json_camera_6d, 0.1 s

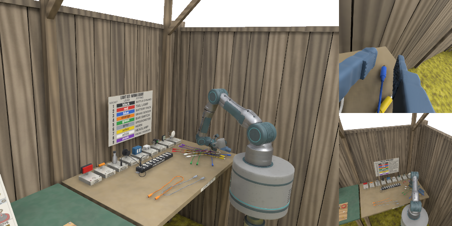R 461 288 2005, 90 37 21, 19 11 -98, 34. Base. Camera 1619, 5 -97 -23
{"arm": {"position": [0.461, 0.288, 2.005], "rotation": [0.384, -0.923, -0.027, 0.188, 0.107, -0.976], "gripper": 0.034}, "base": [0.000, 0.000, 0.000]}

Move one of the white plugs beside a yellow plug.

{"arm": {"position": [0.459, 0.284, 2.004], "rotation": [0.418, -0.904, -0.087, 0.146, 0.162, -0.976], "gripper": 0.034}, "base": [0.000, 0.000, 0.000]}
